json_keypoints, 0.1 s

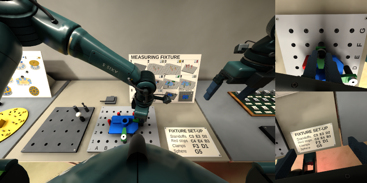R 332 -306 242, 0 0 -100, 0 -100 0, 110. L 335 -22 92, 1 1 -100, -97 24 -1, 17. Base. Head 0 44. Camera 111 0 478, 72 0 -69, 0 -100 0
{"right": {"points": [331.6, -305.9, 362.4, 332.1, -241.4, 242.1, 332.1, -371.4, 242.6]}, "left": {"points": [333.6, -23.3, 212.1, 317.3, -17.4, 92.0, 353.0, -26.0, 92.3]}, "base": [0.0, 0.0, 0.000], "head": [0.000, 0.767]}

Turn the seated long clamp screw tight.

{"right": {"points": [331.8, -305.6, 362.6, 332.3, -241.0, 242.4, 332.3, -371.0, 242.9]}, "left": {"points": [333.9, -22.0, 211.6, 317.7, -16.9, 91.4, 352.8, -25.4, 91.8]}, "base": [-0.2, 0.0, 0.000]}
